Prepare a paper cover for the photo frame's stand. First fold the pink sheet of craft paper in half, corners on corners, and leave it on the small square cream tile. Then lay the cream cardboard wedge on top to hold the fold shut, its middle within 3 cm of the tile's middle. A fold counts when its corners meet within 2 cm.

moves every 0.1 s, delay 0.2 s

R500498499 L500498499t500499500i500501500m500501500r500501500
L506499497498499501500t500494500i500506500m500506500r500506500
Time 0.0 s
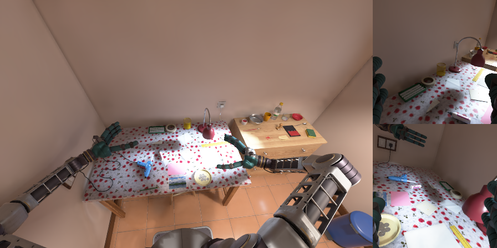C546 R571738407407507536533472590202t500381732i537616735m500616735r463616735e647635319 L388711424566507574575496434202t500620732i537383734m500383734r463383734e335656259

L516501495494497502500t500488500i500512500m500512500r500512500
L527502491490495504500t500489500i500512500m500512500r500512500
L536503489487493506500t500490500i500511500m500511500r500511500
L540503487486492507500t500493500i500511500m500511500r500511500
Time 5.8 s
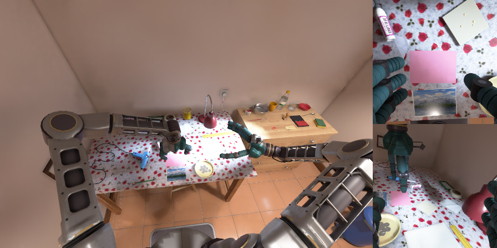C546 R571700407407507536533472590202t500381732i537616735m500616735r463616735e644602311 L480731400498598520600501506119t500575732i537428734m500428734r463428734e394596333

L499507499e501510502
R499499499 Le501507502
L500500499
hold
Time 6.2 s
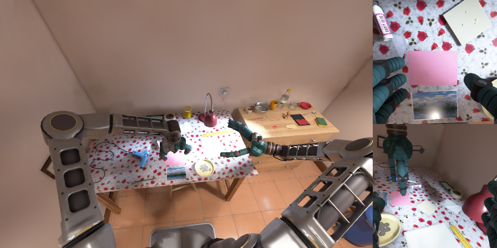C546 R571698407407507536533472590202t500381732i537616735m500616735r463616735e644600310 L480731400498598520600501506119t500575732i537428734m500428734r463428734e394596333

L499499499
hold
hold
L498507500498500500500
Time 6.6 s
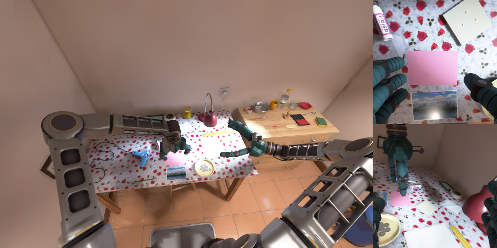C546 R571698407407507536533472590202t500381732i537616735m500616735r463616735e644601310 L480731400498598520600501506119t500575732i537428734m500428734r463428734e394596333

L496517501495500499500
L495525503492500499500
L494527503491500499500
L495526502491500499500
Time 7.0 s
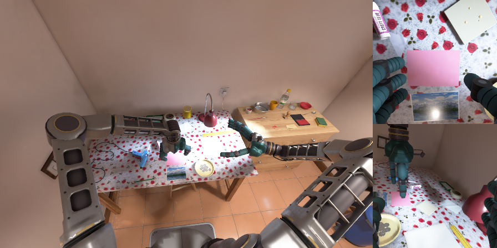C546 R571698407407507536533472590202t500381732i537616735m500616735r463616735e644601310 L479738401499599514600501506119t500575732i537428734m500428734r463428734e395602336

L495522502493500499500
L496516501495499500500e503523508
L497511500497499500500
L498506500499500500500
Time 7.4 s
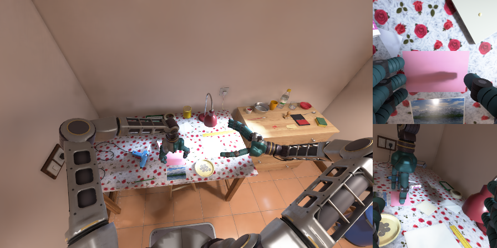C546 R571698407407507536533472590202t500381732i537616735m500616735r463616735e644600310 L477748401500600501600500507119t500575732i537428734m500428734r463428734e396612340

hold
L499499499
hold
Lr500499500
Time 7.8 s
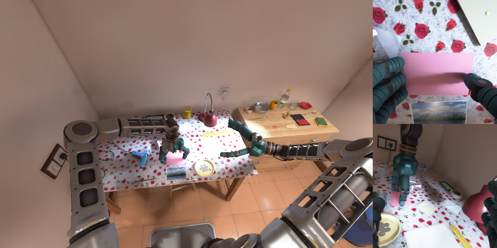C546 R571698407407507536533472590202t500381732i537616735m500616735r463616735e644601310 L477749401499600500600501507119t500575732i537428734m500428734r463428734e397614341

hold
L500500499
L500502499
L499503499
L499502499r500499501
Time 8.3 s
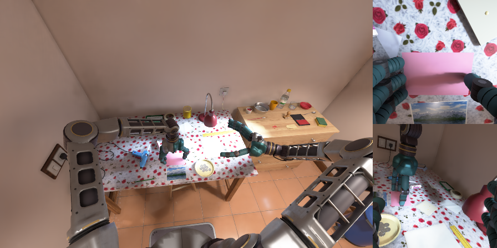C546 R571698407407507536533472590202t500381732i537616735m500616735r463616735e644601310 L477750401499600500600501507119t500575732i537428734m500428734r463427734e397614341

hold
L499501499
hold
hold
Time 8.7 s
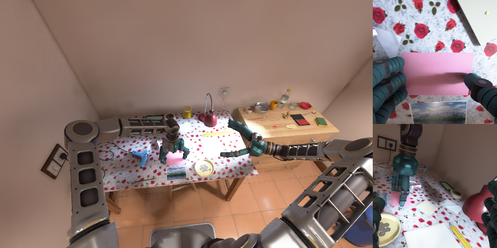C546 R571698407407507536533472590202t500381732i537616735m500616735r463616735e644601310 L477750401499600500600501507120t500575732i537428734m500427734r463427735e397614341

Lt500495500i500506500m500506500r500505500
Lt500489500i500511500m500511500r500511500
Lt500488500i500512500m500512500r500512500
Lt500488500i500512500m500512500r500512500
Lt500488500i500512500m500512500r500512500
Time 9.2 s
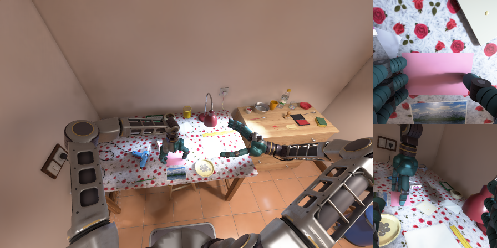C546 R571698407407507536533472590202t500381732i537616735m500616735r463616735e644601310 L477750401499600500600501507104t500569732i537437734m500436734r463433734e397614341

Lt500488500i500512500m500512500r500512500
Lt500488500i500512500m500512500r500512500
Lt500488500i500512500m500512500r500512500
Lt500488500i500512500m500512500r500512500
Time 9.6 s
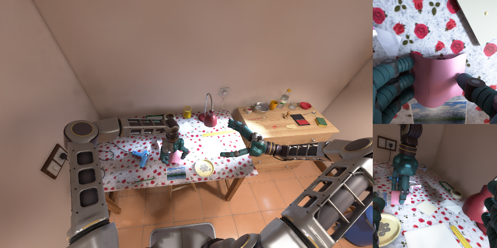C546 R571698407407507536533472590202t500381732i537616735m500616735r463616735e644601310 L477749402499600500600500506080t500557732i537450735m500449734r463445734e397614341

L499501499t500488500i500512500m500512500r500512500
Lt500487500i500511500m500512500r500512500
Lt500487500i500505500m500505500r500512500
Lt500488500i500504500m500505500r500511500
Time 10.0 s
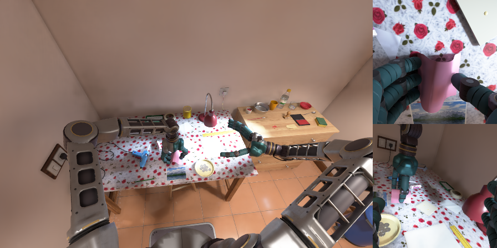C546 R571698407407507536533472590202t500381732i537616735m500616735r463616735e644601310 L477749402500600500600500506054t500545732i537465735m500464734r463458734e396614341

Lt500494498i500503499r500502499
Lt500485495i500511498m500511498r500506498
Lt500476491i500516496m500515496r500510497
hold
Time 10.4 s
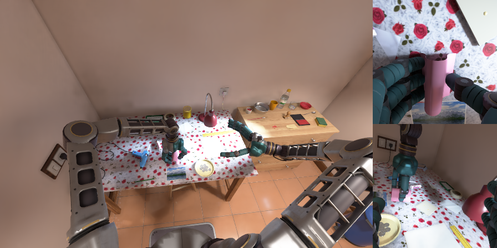C546 R571698407407507536533472590202t500381732i537616735m500616735r463616735e644601310 L477750401500600500600500507037t500534731i537470734m500469734r463467733e396614341

Lt500488496m500508498r500507499
Lt500499501i500503500m500503500
L499499499t500506505i500500502m500500502r500500502
Lt500508505i500498502m500498502r500498502
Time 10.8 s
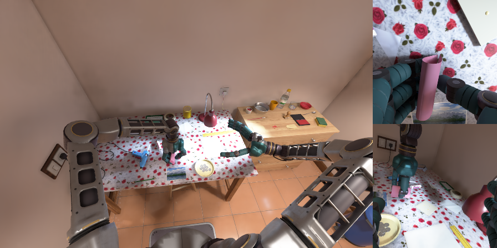C546 R571698407407507536533472590202t500381732i537616735m500616735r463616735e644601310 L477750401500600500600500507005t500515724i537484731m500482731r463477731e396614341

Lt500508504i500498502m500498502
hold
Lt500504502i500499501
Lt500504502i500499501m500499501r500497502
